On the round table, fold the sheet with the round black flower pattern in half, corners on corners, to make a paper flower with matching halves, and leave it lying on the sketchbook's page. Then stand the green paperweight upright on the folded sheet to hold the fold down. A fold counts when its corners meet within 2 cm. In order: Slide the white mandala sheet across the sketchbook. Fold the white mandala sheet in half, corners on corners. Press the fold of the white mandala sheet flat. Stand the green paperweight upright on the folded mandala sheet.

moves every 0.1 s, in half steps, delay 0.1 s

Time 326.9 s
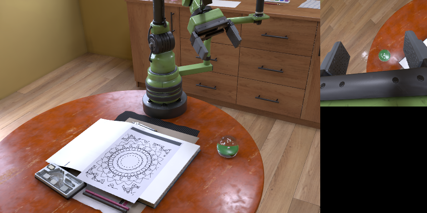C532 R536597470539558429409512460094

hold
R489510499505508496500
R471524494514520491500
R455536491520530488500
R448542491523536485500
R446544491522538484500
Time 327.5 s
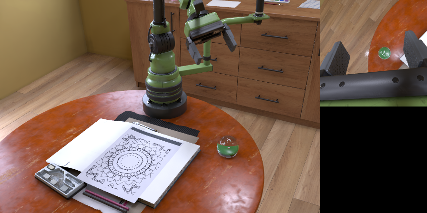C532 R530601469533563430406521475094

R446546492522540484500
R446544491522540484500
R446544492522540484500
R446544491521540486500
R446544492521540486500
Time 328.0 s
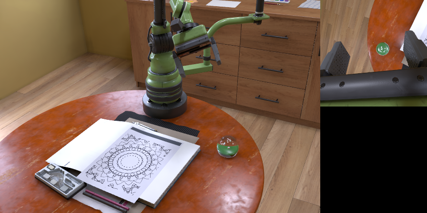C532 R519611467521571433406534507094

R447544493521540486500
R447544493521542486500
R448542491521542486500
R450542492520542488500
R450542492518542487500
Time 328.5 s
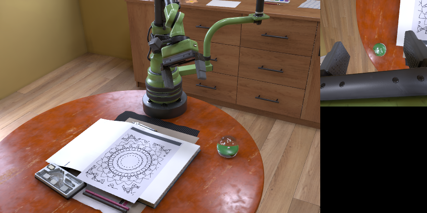C532 R509620466509579440417540540094

R449544494518542487500
R449544494518542487500
R451544495520542488500
R451544495520542488500
R451542495519542489500
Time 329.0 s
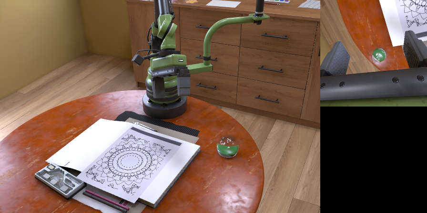C532 R498630464500587450438539568094

R451544495519542489500
R453544496517542489500
R453544496517542489500
R454544494517542489500
R454544494519544489500
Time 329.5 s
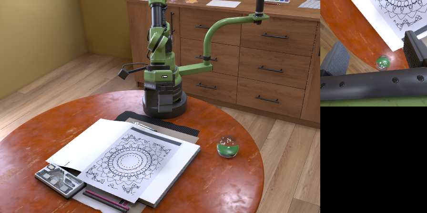C532 R488639463494593463465533588094

R455546495518544491500
R455546495516544490500
R454546497516542490500
R457546496516542490500
R457546496516542490500
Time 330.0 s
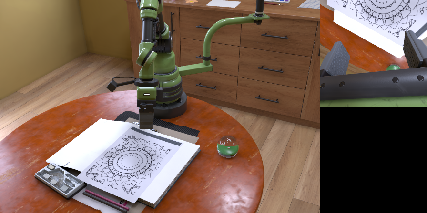C532 R479649462492597478498522598094

R460548495514544489500
R459548497514544489500
R462550496514544489500
R463552497514544489500
R468556497515544488500
